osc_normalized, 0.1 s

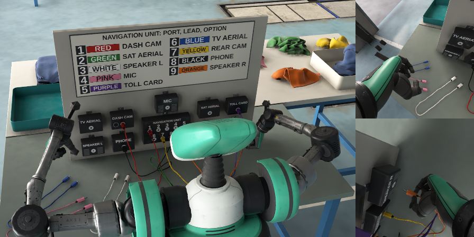R 613 -327 67, 33 82 -47, 0 -50 -87, 1, tips 18 35 106, 19 57 107, 7 45 62, -10 43 55, -22 42 51. L 460 397 247, 11 -41 -91, -61 -75 26, 12, tips 17 -28 107, 17 -66 108, 6 -44 75, -10 -40 66, -22 -39 59. Base. Camera -829 367 1272, 79 -23 -57, -25 -97 3

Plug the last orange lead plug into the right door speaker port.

[0.001, 0.003, -0.003, 0.000, 0.000, 0.000, 1.00, -0.006, -0.006, 0.009, -0.007, 0.011, 0.004, 0.000, 0.000, 0.000, 0.000, 0.000, 0.000, 0.000, 0.000, 0.000, 0.000, 0.000, 0.000, 0.000, 0.000, 0.000, 0.76, 0.000, 0.000, 0.000, 0.000, 0.000, 0.000, 0.000, 0.000, 0.000, 0.000, 0.000, 0.000, 0.000, 0.000, 0.000, 0.000, 0.000, 0.000]
